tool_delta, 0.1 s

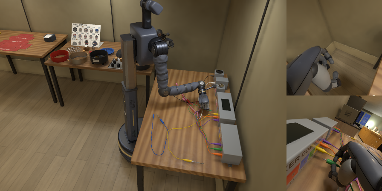R 496 1147 1313, 22 89 -41, -17 -38 -91, 0, tips 18 35 106, 19 56 108, 7 45 63, -10 43 56, -22 42 51. L 278 1007 2146, 23 94 -25, -72 0 -70, 12, tips 17 -27 107, 17 -66 108, 6 -44 74, -10 -40 66, -21 -39 60. Base. Camera 2032, -1 60 80, 100 1 0

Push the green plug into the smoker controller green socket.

R520500507501501498499t501514492i503486491m500500500r500500500l501499501 L500500500500500500499i500500500m500500500r500500500l500500500
